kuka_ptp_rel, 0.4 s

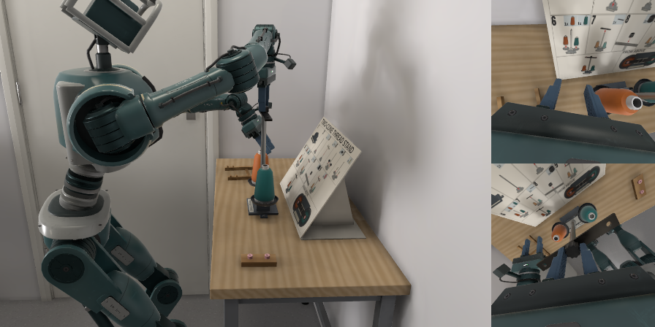R joints 111 -2 -86 61 107 -102 -84, 477 63 342, 1 1 -100, -50 -86 -1, 27. L joints 56 55 -56 106 -115 65 14, 549 223 153, 51 -29 -81, -50 -86 0, 44. Torso joints 353. Base. Camera 126 -1149 594, 22 92 -33, 97 -23 1

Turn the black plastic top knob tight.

R: PTP_REL {A1 2.66, A2 -0.09, A3 -4.63, A4 -0.24, A5 4.66, A6 2.34, A7 46.49}
R: GRIP(0.2)
L: PTP_REL {A1 -0.05, A2 0.03, A3 -0.01, A4 0.06, A5 -0.04, A6 -0.05, A7 0.03}
